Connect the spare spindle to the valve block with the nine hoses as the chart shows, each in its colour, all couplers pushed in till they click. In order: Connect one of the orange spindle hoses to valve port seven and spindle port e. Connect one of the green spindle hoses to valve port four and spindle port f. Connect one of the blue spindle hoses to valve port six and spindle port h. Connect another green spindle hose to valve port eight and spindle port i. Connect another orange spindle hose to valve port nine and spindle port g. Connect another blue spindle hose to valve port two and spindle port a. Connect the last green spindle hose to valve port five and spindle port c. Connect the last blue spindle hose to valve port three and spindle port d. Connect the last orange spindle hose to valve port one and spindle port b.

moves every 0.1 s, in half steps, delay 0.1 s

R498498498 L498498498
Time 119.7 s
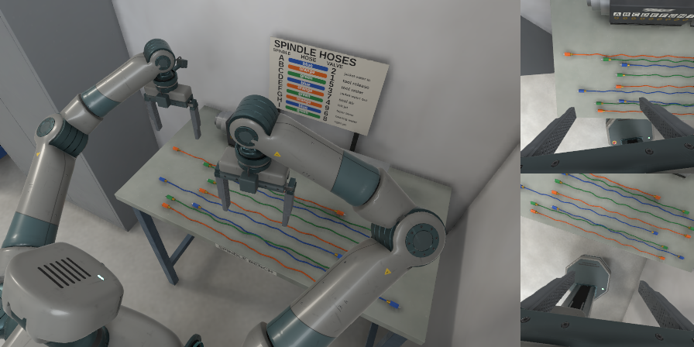C549 R493659353500600500595500470128e561632324 L429684449500600500595500470128e363652409

B503502498
B512506492
B525512485
B536517478
L499506508 B543520474
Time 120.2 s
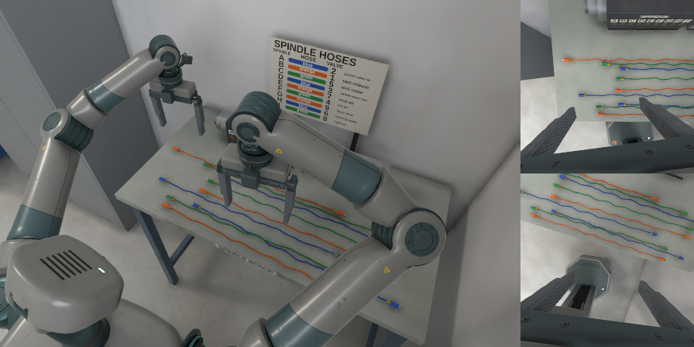C549 R495659359500600500594500467128e562632328 L434683458500600500594500467128e367652421

B547521472
B546521472
R498496490 B540519475
B530515480
B519509488
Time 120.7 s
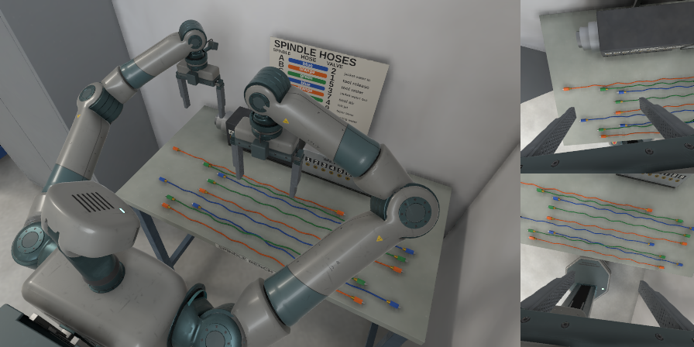C549 R500660377500600500591500458128e564632338 L449684480499600500591500458128e378652449

hold
hold
hold
hold
hold
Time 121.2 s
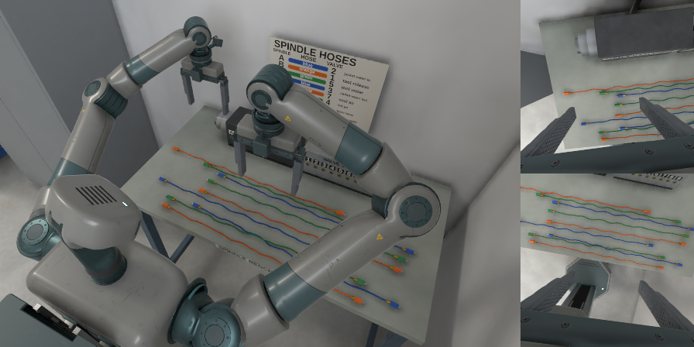C549 R500659376500600500590500457128e564632338 L450683481500600500590500457128e379652451

hold
hold
hold
hold
R498504498 L498504498
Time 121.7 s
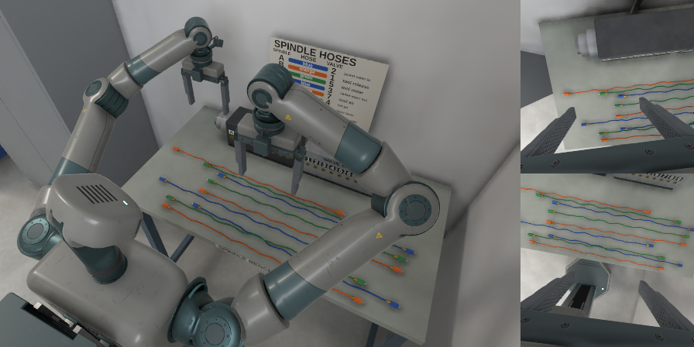C549 R501659377500600500590500457128e564632339 L450683481500600500591500457128e380652451

R500516500e501522504 L500516498e506518499
R500532500e501538504 L500534498e506536499
R500548498e501554504 L500550498e506552499
R498560498e503562504 L498560498e504562501
R497564496e503564504 L498562498e502562502
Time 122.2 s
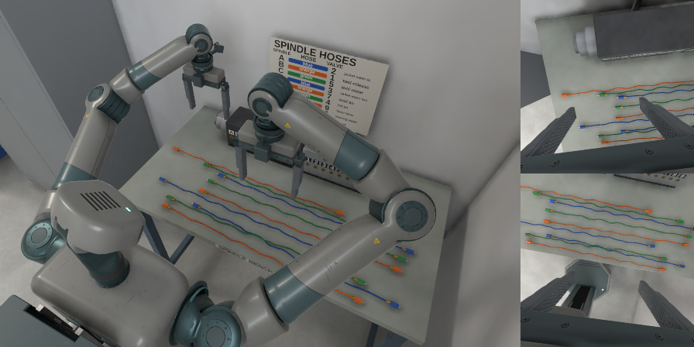C549 R501667377500600500590500457128e564639339 L450691481500600500591500457128e379659451

R498562498e503562504 L498560498e502562502
R498552498e501556504 L498552498e506554499
R498550498e501556504 L497550496e506554499
R497550496e501556504 L497550496e506554499
R497550496e501556504 L499550496e506554499
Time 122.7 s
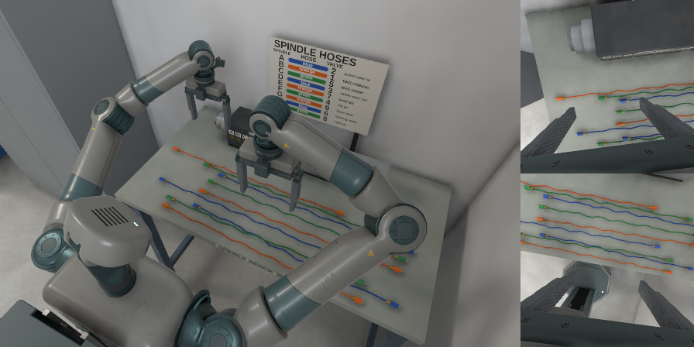C549 R501679377500600500590500457128e565651339 L450703481500600500591500458128e379671451

R498550498e500556502 L500550498e506554499
R500548498e498554502 L500548498e508552499
R500540498e496550503 L498540498e510548496
R500526498e496536503 L498526498e508534499
R498512498
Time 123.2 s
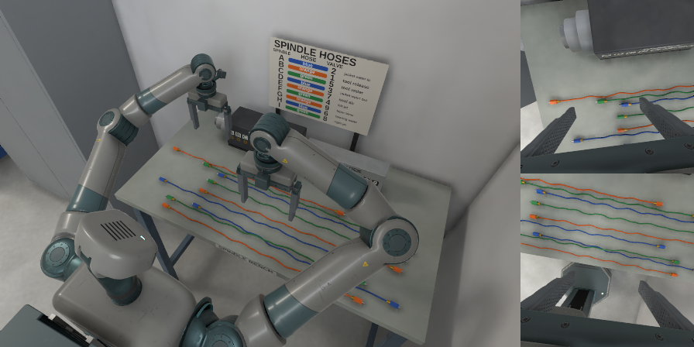C549 R501689377500600500590500457128e564662339 L450713481499600500590500457128e380681451

hold
hold
hold
hold
R513518508500510500460e509500480 L488504502502490500460e488496500
R531536519502524498460e517494457 L477510508504478499460e469488499
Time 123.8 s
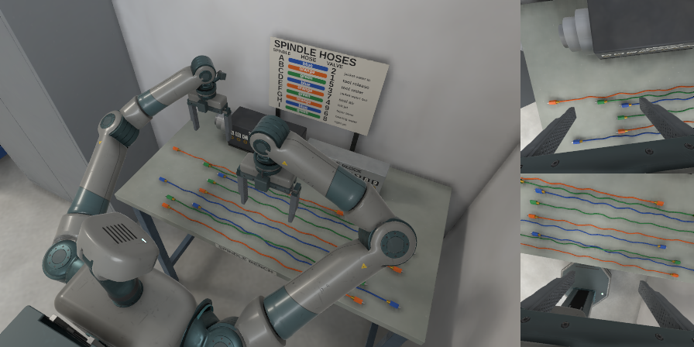C549 R501689377500600500590500457128e564662339 L450714481500600500591500457128e380682451

R556554535504542497460e522490434 L460516515506460497460e445480497
R574562547506554497460e521484428 L450522518508448497460e434472493
R590564554507562495460e518492436 L439524522510440496460e425468490
R595562560507566495480e518506459 L437526522512436498485e429466487
R597558559507568493500e517520483 L435524523512436500500e438478490
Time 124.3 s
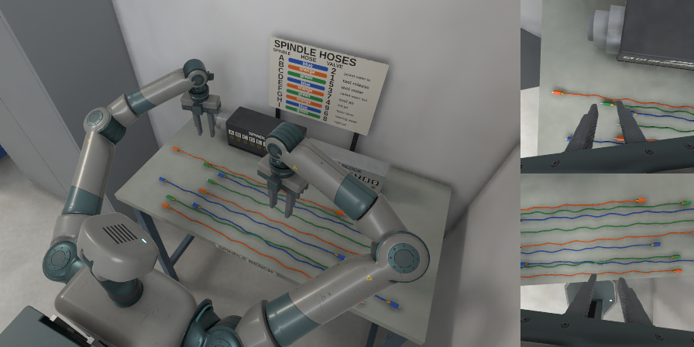C549 R514701386502600502571500430033e568660325 L441718485500600505599501489034e365676450

R597556559507568493500e516526497 L435524525510434500500e448490492
R597554559505568491500e513528506 L433526525510436500500
R597554559505568491500e508526513 L433528525511436502500
R597552559503568491500 L433528523511436504500
R596552557503568491500 L433528521509436505500
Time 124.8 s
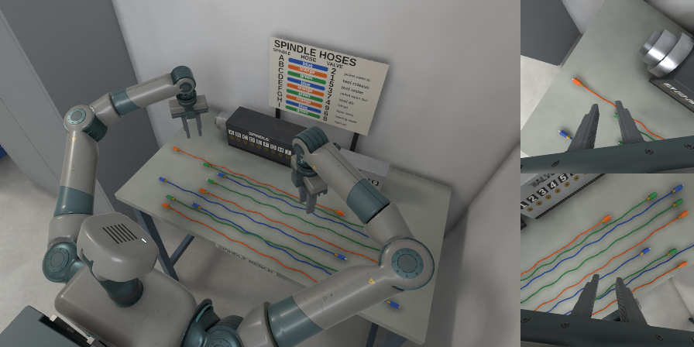C549 R535714398508600502529499404033e571665325 L428724491495599513593500536034e354675448

R596554557502568489500 L433528521509436507500
R594558558502568489500 L431532521509436507500
R594562558500568490500 L431536521508434509500
R592568556500566490500e492526548 L432540519508436509500
R581574548501558492500e492528548 L442546516505444507500
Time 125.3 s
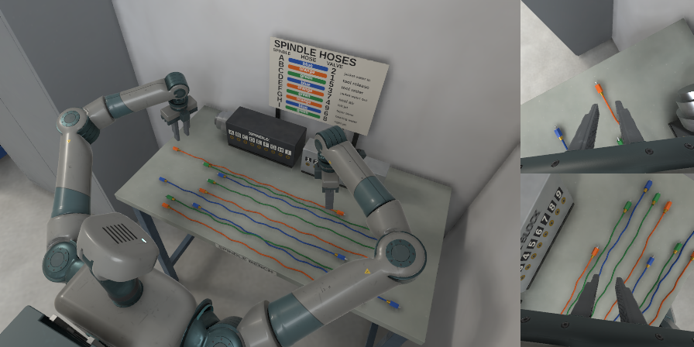C549 R556726410513599496479499402033e571671333 L413731496483598514566500575034e349678448

R563578536501546492500 L453550512505458505500e490518504
R538574522501528496500 L470550505503474504500
R516562510 L488544500
R504540501502504498500 L498530498
L500514498
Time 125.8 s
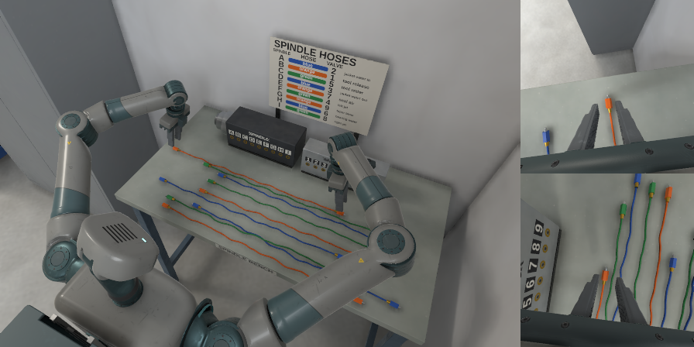C549 R566741417515599492455499411033e571676338 L406741498477597511545500589034e347682449

hold
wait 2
R500498500
hold
hold
L499496496
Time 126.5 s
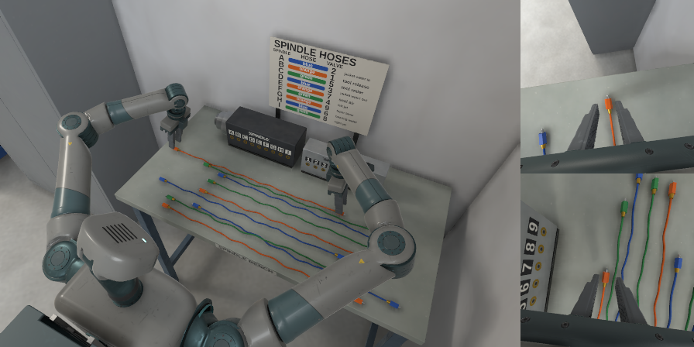C549 R566743417516598492455500411033e571677338 L406743498477597512545500589034e347682449

hold
hold
hold
R498518500500500500489 L498518502500498500496
R499536504500498500500 L499536506
R501548504 L499550506
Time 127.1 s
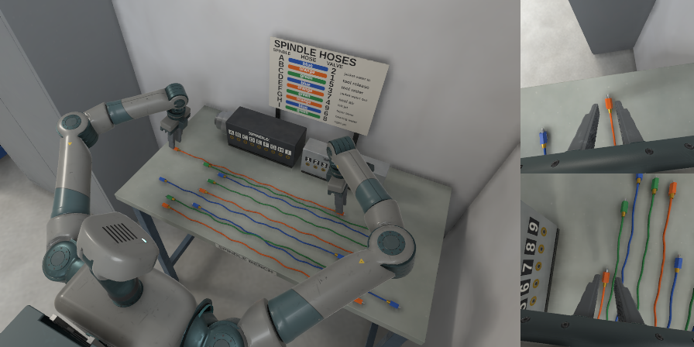C549 R566744417516598492455500411022e571678338 L406744498477597511545500589030e347683450

R500546502 L499546504500498500500
R500532498 L498532498
R497518496 L497518496
hold
hold
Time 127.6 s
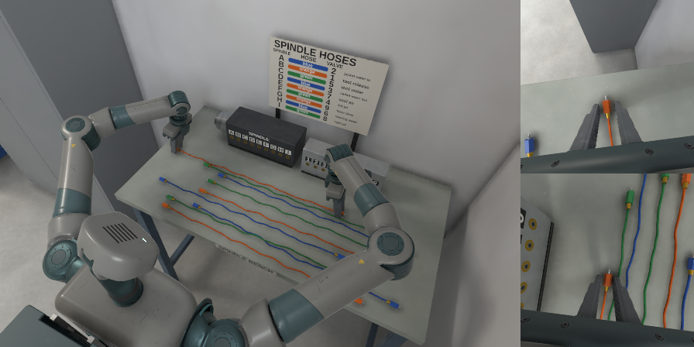C549 R566751418516598492455500411022e572681339 L406752499477597511544500590030e347687450

hold
R500504498500500502478 L500498500500500500470
hold
hold
hold
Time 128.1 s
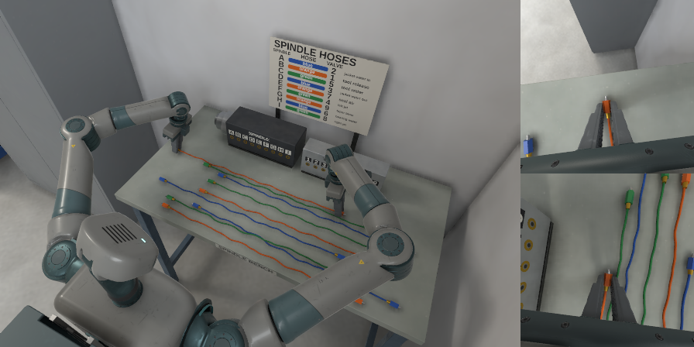C549 R566751417515599492455500411014e572681339 L406752499477597511544500590015e347687450

hold
hold
R500478500 L502470498502502500500
R502448502500494498500 L510442496502506500500
R508420509500476498500 L545416491500524500500e534456495
R512406514500456500500 L580408481500544500500
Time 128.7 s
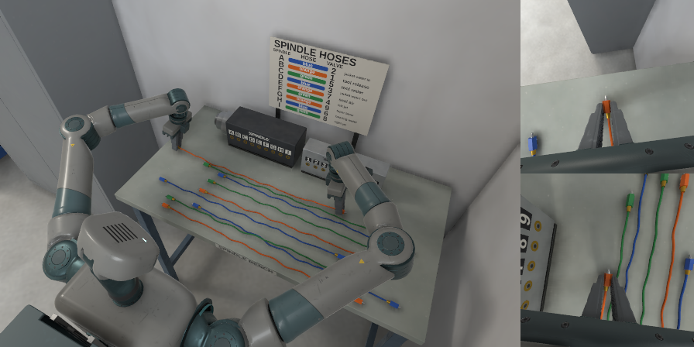C549 R567745418516598493459500409014e571679339 L408745499477597512548500588015e348683450

R518414521500440500500e487468504 L612414476500560500500
R520428525500434500500e487474508 L623428474500568500500
R521446527500432500500e491484506 L628448475500570500500
R521462527500432500500e495496505 L628462475500570500500
R521478527502432500500 L628478475500570500500
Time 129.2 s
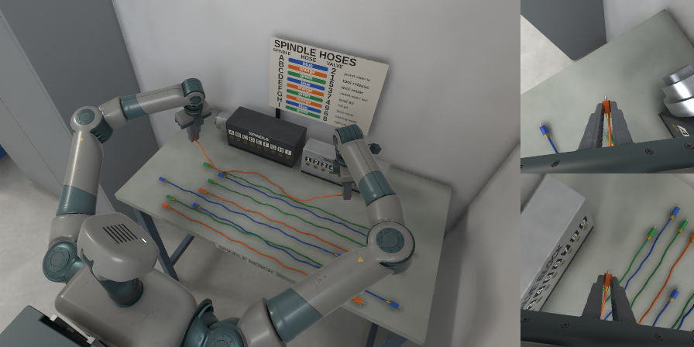C549 R571731424517599500505499400014e569674339 L433731494485597521583501556015e364675449

R519490527502432500500 L627490473500568500500
R518498525502432500500 L625500474502568498500e577504500
R518502525500432500500 L627504471502570498500
R518504525500432500500 L625506472502570498500
R516504526500432498500 L627508471500570498500
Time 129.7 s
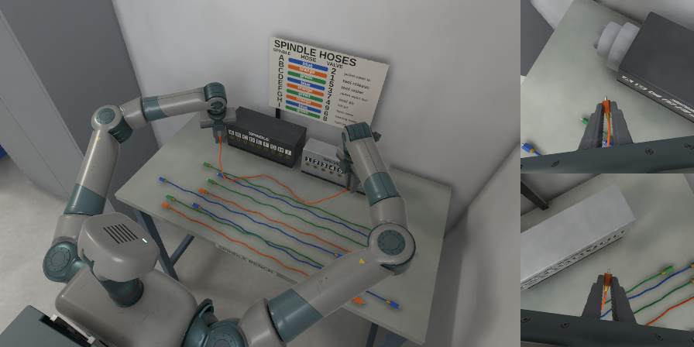C549 R576730429514599509552500415014e570676339 L461730488497597526600501508015e380675449

R516508526502432498500 L625512472500568500500
R514512526502432500500 L625514472500568498500e586520490
R514518524502438500500 L611522474502562500500
R511526518500448500500 L593526477502552498500
R506536511500466498500 L560538484502534498500
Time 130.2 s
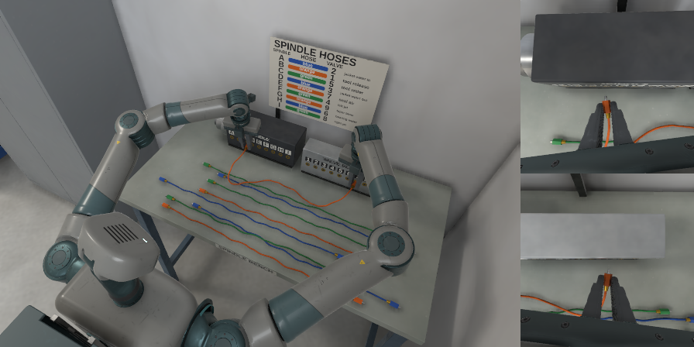C549 R579734435508599514585500448014e571681341 L486734483509597524592501461015e397679447

R501542506 L527544492
R498534500 L506534497
R496516499
hold
L498498498
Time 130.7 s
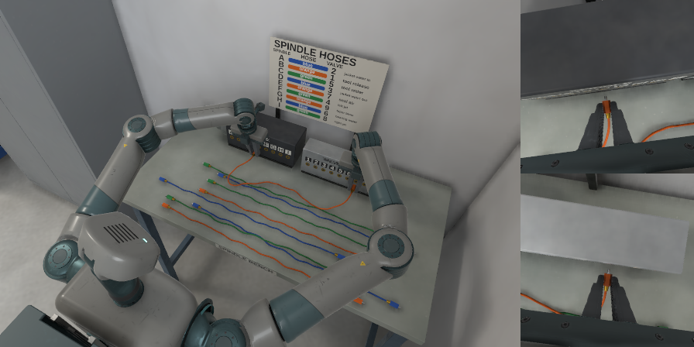C549 R580740436508599515589500454014e572684341 L490740482512597523589500455015e399684448

hold
hold
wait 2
R496496499 L496498499
R496494499
hold
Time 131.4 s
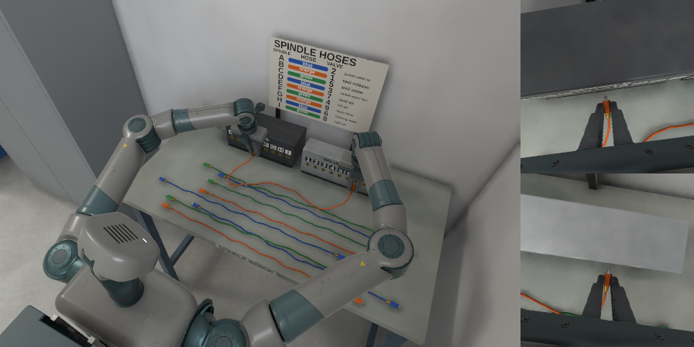C549 R580740436508599515589500454014e572684341 L490740482512597523589500455015e399684448

R496496499
hold
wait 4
R501496506 L501496508
R505496515 L505496515
R508496523 L510496523
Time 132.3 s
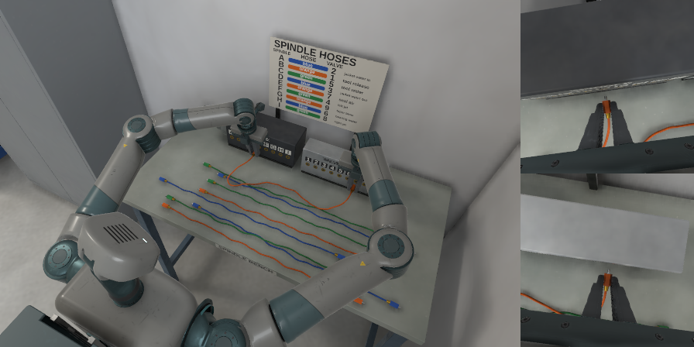C549 R580740436508599515589500454014e571684342 L490740482512597523589500455015e400684447

R510498525500500500500 L510498525500500500500
R510498525 L510498527
R510498525 L512498524
R510498525 L512498524
R510498523
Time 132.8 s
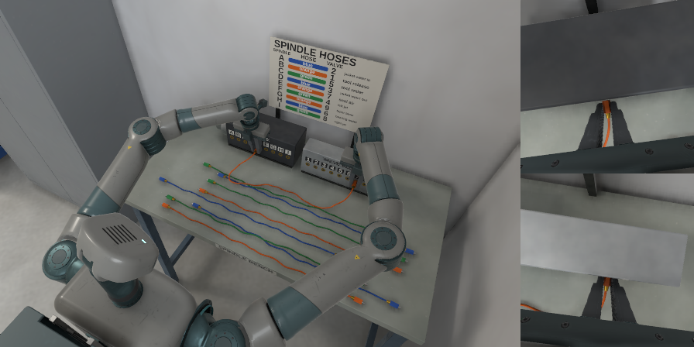C549 R582740440507599513589500454014e568684348 L492740487510597522589501455015e405685446

R501498508e496494503 L503498508
R498498500 L500498500
R498498498 Le486494502
L500498498
hold
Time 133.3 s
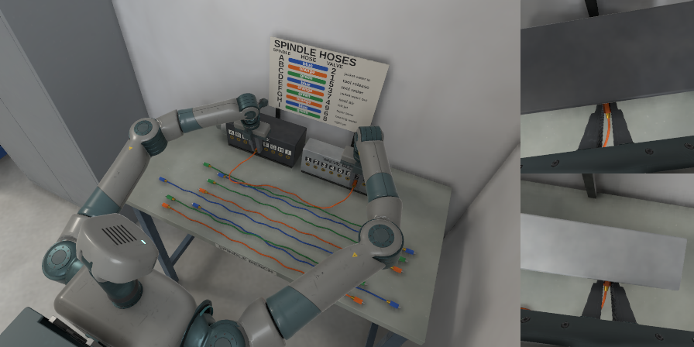C549 R582740441507599514589500454014e569683347 L492740487511597523589501455015e404684446

hold
R498498498500500500500 L498498498500500500500
hold
hold
hold
hold
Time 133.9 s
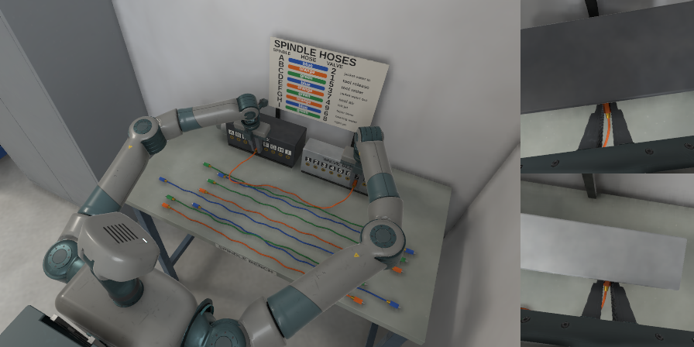C549 R582740441507599514589500454014e569683346 L492740487511597523589501455015e404684446

hold
hold
hold
R498496498500500500514 L498498498500500500514
R498496498500500500505 L498498498500500500505
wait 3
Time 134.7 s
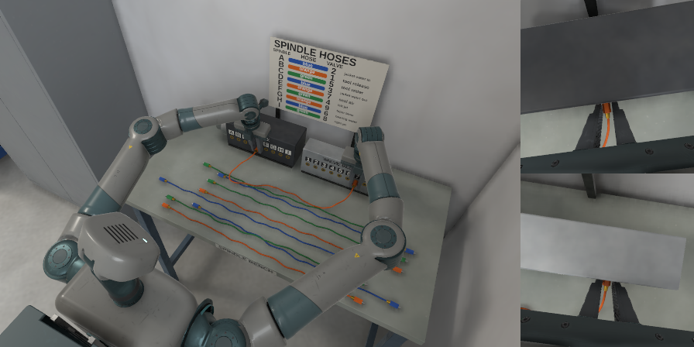C549 R582740440507599514589500454019e569683346 L492740487510597523589501455020e404684446

R496482499 L496480499500500498500
R495456497502500500500 L497456496
R501440482502512500500 L483438493502488498500
R510440462504534497500 L460440488502468500500
R521456444502552498500 L437454486500448500500
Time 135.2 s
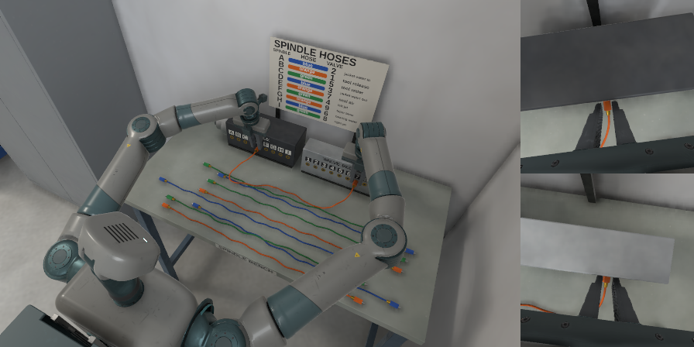C549 R583732438508599515586500449019e569679344 L490732486510597524592500461020e402680445

R528472437504564497500 L427470486500438500500e466472502
R530484434502566498500 L423484486498434500500e466480503
R530490432502568498515 L421490487500432500515e464480504
R527494431501568496500 L420494483498432500500e466486503
R529498430501568496500 L420498483500432500500
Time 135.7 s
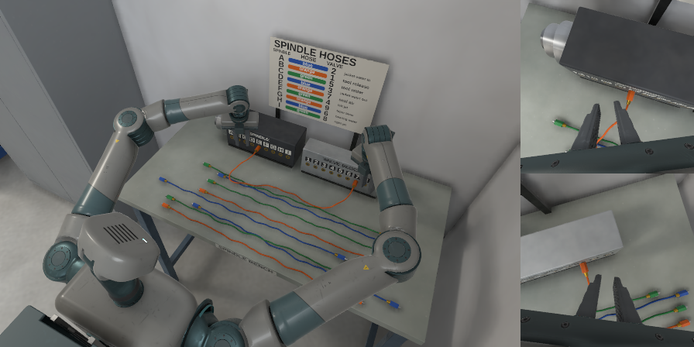C549 R589728424517598511552500415034e573677333 L474728483498597526600500507035e393674446

R527502429501568496500 L422504480498434500500
R529508430502568498500 L422510482500434500500
R527514429500568498500e511502468 L422516480498434500500
R527522429499568496500e510502474 L422522480498432500500
R527526429499566496500 L424526480498432500500
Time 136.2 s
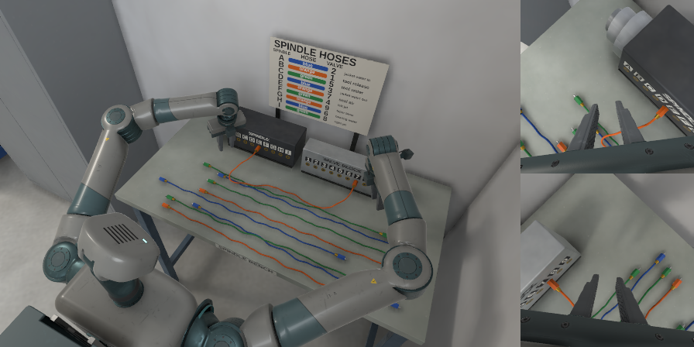C549 R595731410522597501504500400034e576677324 L458731480486597522584500554035e384674448

R527532429499566496500 L424532480500432500500
R526532433497562496500 L428534481500438502500e463514508
R521530440497558496500 L434534482500444502500e466504503
R515530453498546498500 L449532486498456500500e476494500
R509532466500532498500 L464532490498468500500e484494499
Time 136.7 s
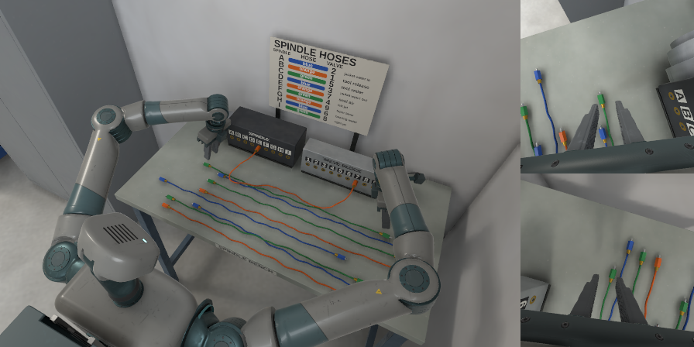C549 R601738396523597490461500408034e578680318 L444738476478596514553500585035e375675449

R503526479 L479526493498482500500e492498499
R500516490500508498500 L489516496500492500500
hold
hold
hold
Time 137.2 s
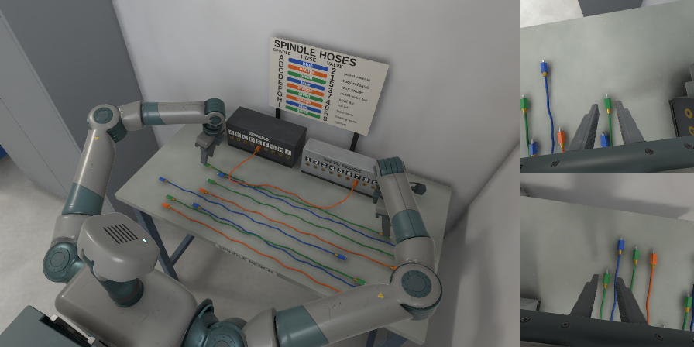C549 R602742394523597488453500411034e579682317 L442742475477597512546500589035e374674449

R496518501500500500489 L496520501500500500495
R494538501 L496540503500502498500
R496550501 L496552503
R496546501 L496548503
R496530501 L496534499500500500500
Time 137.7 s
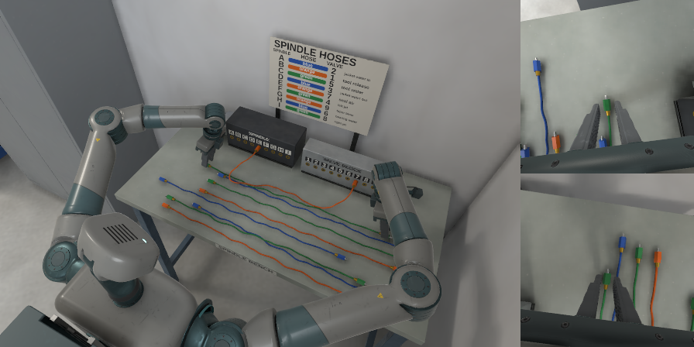C549 R601749394523597488453500412023e580685317 L441749476477597512547500588030e373678450

R496518499 L498518498
L498506498
hold
hold
R498502498500500500477 L498500500500500500471
